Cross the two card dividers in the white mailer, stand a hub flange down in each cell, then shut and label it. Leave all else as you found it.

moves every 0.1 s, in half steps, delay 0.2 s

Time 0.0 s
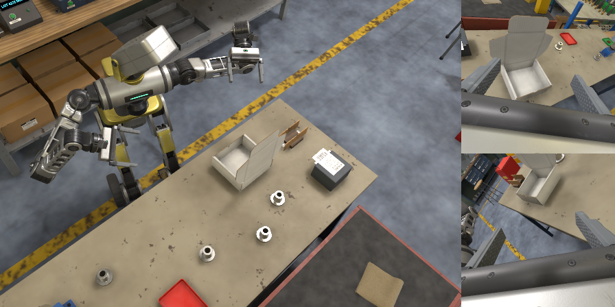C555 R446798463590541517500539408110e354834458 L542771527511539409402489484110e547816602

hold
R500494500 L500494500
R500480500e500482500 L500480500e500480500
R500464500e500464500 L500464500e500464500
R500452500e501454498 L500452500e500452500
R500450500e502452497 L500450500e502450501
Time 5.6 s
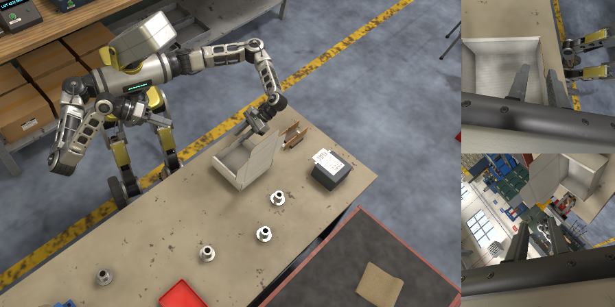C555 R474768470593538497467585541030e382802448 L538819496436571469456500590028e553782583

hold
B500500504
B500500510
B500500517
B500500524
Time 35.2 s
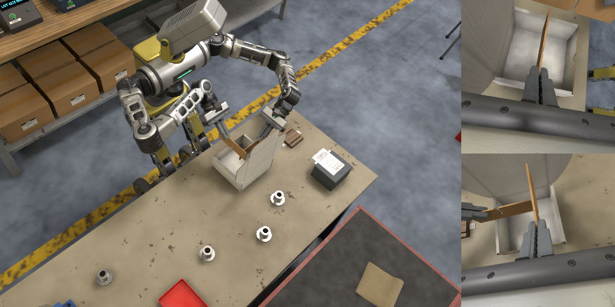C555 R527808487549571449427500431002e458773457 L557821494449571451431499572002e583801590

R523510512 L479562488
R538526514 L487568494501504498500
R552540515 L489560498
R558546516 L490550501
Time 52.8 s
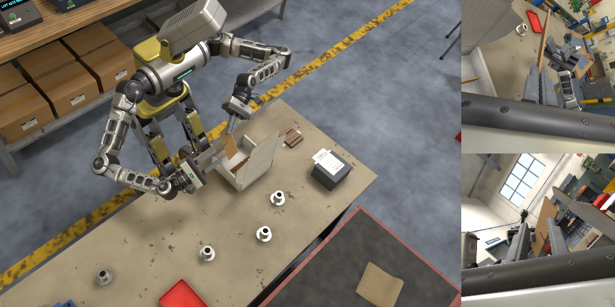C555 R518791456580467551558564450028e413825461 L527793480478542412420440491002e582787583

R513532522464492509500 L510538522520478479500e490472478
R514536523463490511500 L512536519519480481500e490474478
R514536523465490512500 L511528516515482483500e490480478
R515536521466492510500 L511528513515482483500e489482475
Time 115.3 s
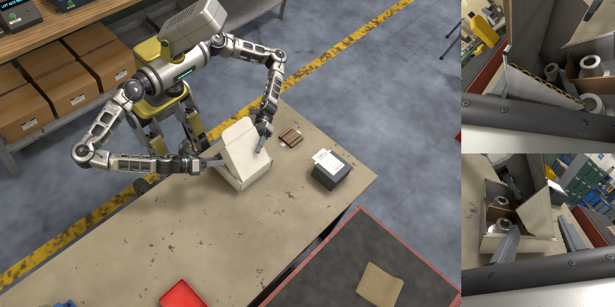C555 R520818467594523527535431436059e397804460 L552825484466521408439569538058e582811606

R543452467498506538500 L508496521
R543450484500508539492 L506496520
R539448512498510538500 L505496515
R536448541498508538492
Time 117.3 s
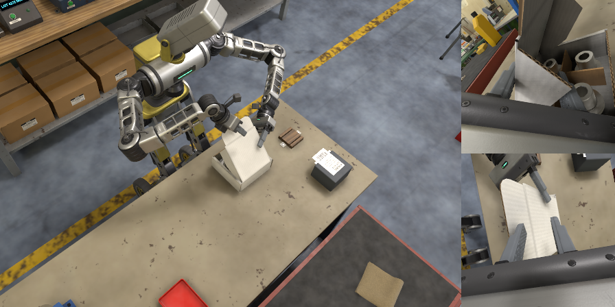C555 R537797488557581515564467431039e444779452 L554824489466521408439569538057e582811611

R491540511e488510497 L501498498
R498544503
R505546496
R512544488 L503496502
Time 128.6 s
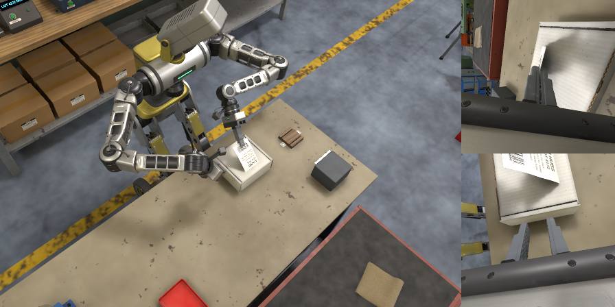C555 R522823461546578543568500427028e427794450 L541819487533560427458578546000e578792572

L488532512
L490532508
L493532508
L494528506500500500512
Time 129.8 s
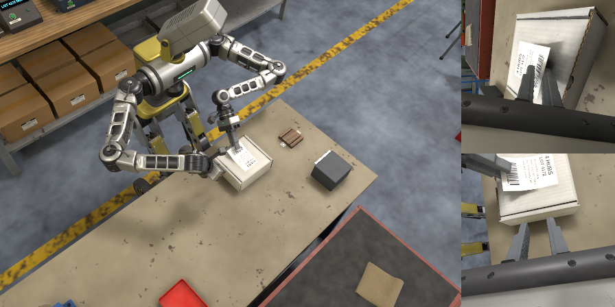C555 R522823462546578543568500427028e427794450 L538831491534560427458579546012e578800573

R503500502 L481498528500502500500
R517504518 L491488534500508500500
R538510534 L513478536500516500503
R557514553 L538466542500524500500
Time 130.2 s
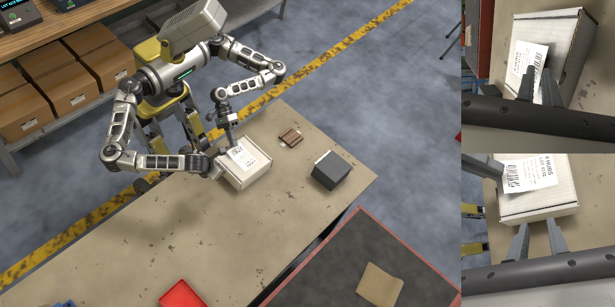C555 R523823462546578543568500427028e427794450 L535830495532560427459578546012e578800573

R568516565500502500500 L558458547500530500512
R573516569e567498505 L574460544500530500500
R568518565500502500500 L583470541500526500515
R552524545 L589476535500522500500e490476629
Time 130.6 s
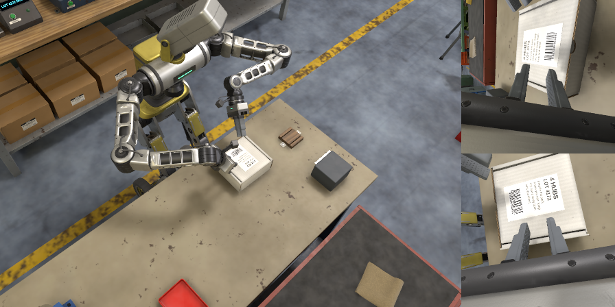C555 R537826476546578543568500427028e441794451 L547822505517560422470579554027e585794602

R532532529 L591478531500522500513
R513534513 L586480528500520500500
R504530505 L578484526500518500505
R500516500 L559486519500514500500
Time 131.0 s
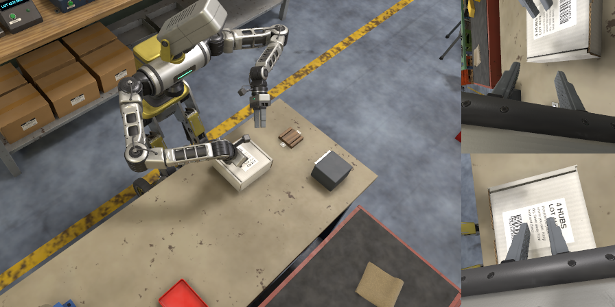C555 R545832483546578542568500426028e448796452 L566817512504560420478579558055e582790625

L538490514500510500500
R498496499 L519496507
R498486499501500503540
R500484500500500500540
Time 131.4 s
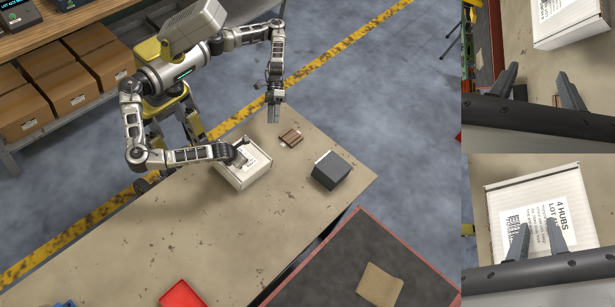C555 R545834483546578542567500426028e448797452 L575815515498560420482579559060e580789630

R502492501500500500540
R500498500500500500524
hold
hold
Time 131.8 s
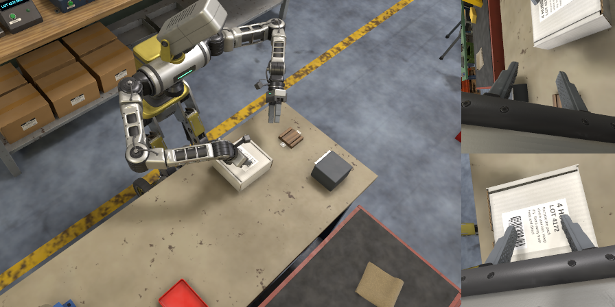C555 R545832483546578542567500426084e448796452 L575815515499560420482579559060e580790630

hold
R501506498
R501512498498500499500
R500516500
R500514500498500499500
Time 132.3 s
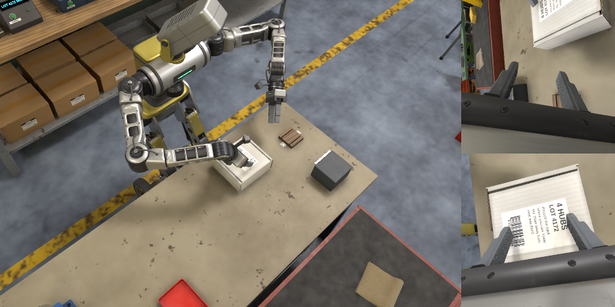C555 R545833483546578542567500426084e448797452 L575815515499560420482579559060e580790630

hold
R500508500500500500500
hold
hold
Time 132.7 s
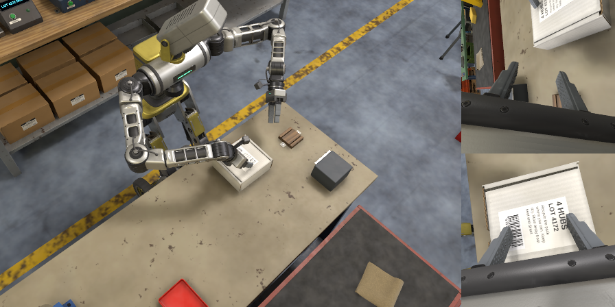C555 R545834482547578541567498426084e448797452 L575815515499560420482579559060e580789630

hold
hold
L501502498
hold
L503502499
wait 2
R498486499
R493468496499500502497
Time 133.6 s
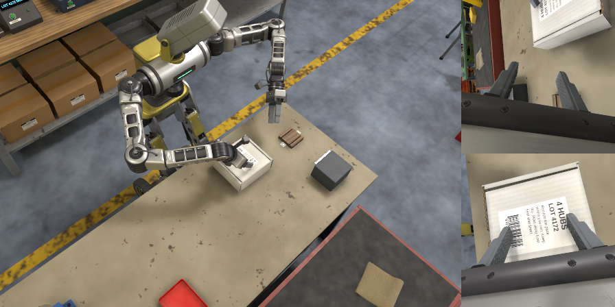C555 R545834482547578541567498426084e447797452 L575815515499560420482579559060e580790630

R475458487500500500500
R452462476500500500497
R430470460
R417474455500500500497
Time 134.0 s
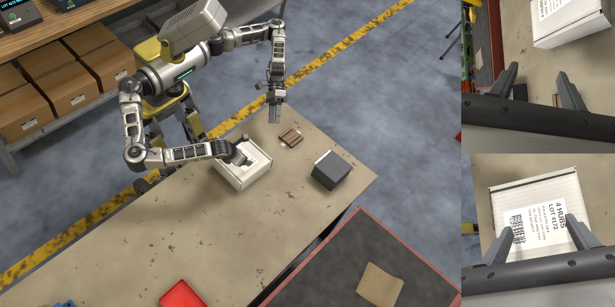C555 R541828481547578541567498426077e443794451 L575815515498560420482579559060e580790630

R412476452
R411476454502500501497
R418478458
R428480461
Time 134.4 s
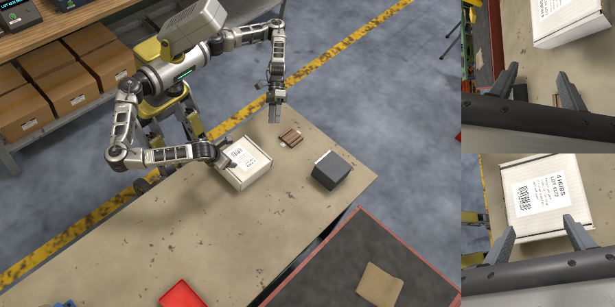C555 R524822471547578541567498426071e425793450 L575815515498560420482579559060e580790630

R444486469
R462490477
R481496489
hold
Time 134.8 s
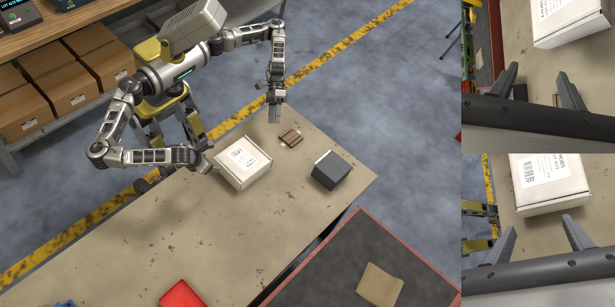C555 R510818464547578541567498426071e414792452 L575815515498560420482579559060e580790630

hold
hold
hold
hold
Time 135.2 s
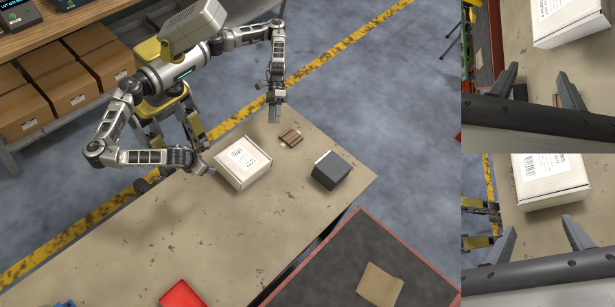C555 R508818463547578541567499426071e414792452 L575815515499560420482579559060e580790630

hold
hold
hold
hold
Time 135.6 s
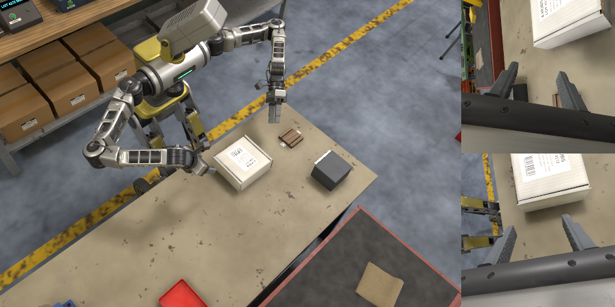C555 R508818463547578541567499426071e414792452 L575815515499560420482579559060e580790630

hold
hold
hold
hold
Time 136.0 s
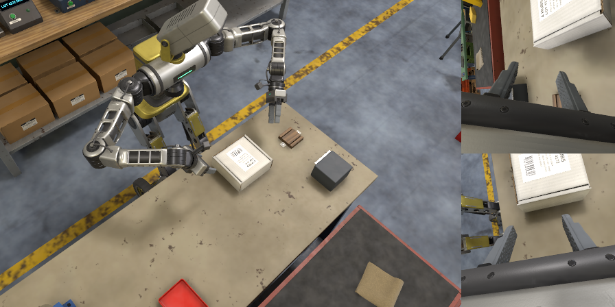C555 R508818463547578541567499426071e414792452 L575815515499560420482579559060e580790630

done
